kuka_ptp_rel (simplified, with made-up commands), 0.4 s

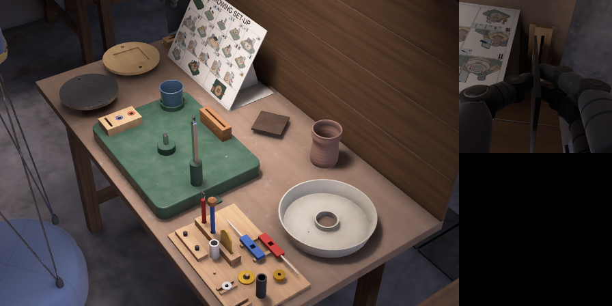R joints 96 -4 -120 75 -61 1 77, 858 180 951, 22 -3 -98, -5 100 -5, 0, tips 0 -12 176, 15 10 178, -15 10 178. Torso joints 844. Base. Camera -169 -1779 2106, 41 63 -65, 84 -55 0

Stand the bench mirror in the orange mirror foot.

PTP_REL {A1 7.42, A2 6.22, A3 1.99, A4 13.49, A5 0.46, A6 0.57, A7 -5.07}
